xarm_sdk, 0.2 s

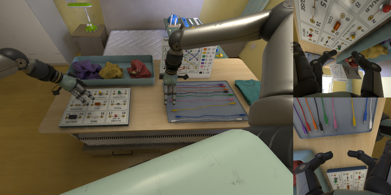R 502 -282 144, -4 2 -100, -95 30 4, 34, tips 0 -31 129, 23 103 129, 0 20 131, -23 103 129. L 638 170 176, 11 -49 -86, 98 21 0, 38, tips 0 34 145, 23 -102 130, 0 -21 147, -23 -102 130. Base. Head -19 54. Camera 124 -24 686, 55 -19 -81, -32 -95 0
right.set_servo_cartesian([501.8, -281.9, 144.4, 177.5, 0.3, -107.5])
right.set_gripper_position(229)
right.move_thumb(0.0, -31.3, 129.2)
right.move_index(23.0, 102.7, 128.9)
right.move_middle(0.0, 20.4, 130.8)
right.move_ring(-23.0, 102.7, 128.9)
left.set_servo_cartesian([637.9, 170.4, 176.2, 179.8, 30.3, 102.1])
left.set_gripper_position(257)
left.move_thumb(0.0, 34.3, 145.2)
left.move_index(23.0, -102.0, 129.8)
left.move_middle(0.0, -21.5, 146.9)
left.move_ring(-23.0, -101.9, 129.9)
base.move(0.0, 0.0, 0.0)
head.move(-18.5, 54.1)

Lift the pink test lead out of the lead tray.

right.set_servo_cartesian([504.3, -303.7, 109.5, 177.4, 0.3, -105.5])
right.set_gripper_position(168)
right.move_thumb(0.0, -25.3, 129.2)
right.move_index(23.0, 102.8, 128.8)
right.move_middle(0.0, 16.8, 130.6)
right.move_ring(-23.0, 102.8, 128.8)
left.set_servo_cartesian([638.5, 170.8, 175.8, 179.8, 30.4, 102.1])
left.set_gripper_position(172)
left.move_thumb(0.0, 22.3, 145.2)
left.move_index(23.0, -102.8, 129.4)
left.move_middle(0.0, -20.2, 146.9)
left.move_ring(-23.0, -102.8, 129.4)
base.move(0.1, 0.0, 0.0)
head.move(-18.4, 54.1)
